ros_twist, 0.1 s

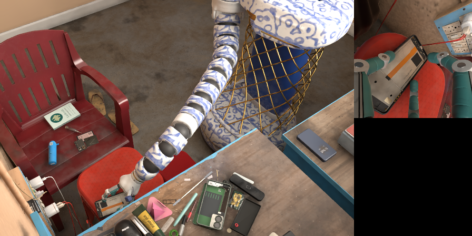R 1010 214 498, 71 -15 -69, 14 -92 35, 69, tips 0 -44 146, 33 19 146, -37 24 147. Camera 1216 909 1836, -38 -52 -77, -82 58 2

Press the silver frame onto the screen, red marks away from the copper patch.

twist: {linear: {x: 0.003, y: -0.008, z: -0.009}, angular: {x: 0.00, y: 0.00, z: 0.00}}
gripper: {position: 0.054}
thumb: {thumb_x: 0.000, thumb_y: 0.000, thumb_z: 0.000}
index: {index_x: 0.000, index_y: 0.000, index_z: 0.000}
middle: {middle_x: 0.000, middle_y: 0.000, middle_z: 0.000}
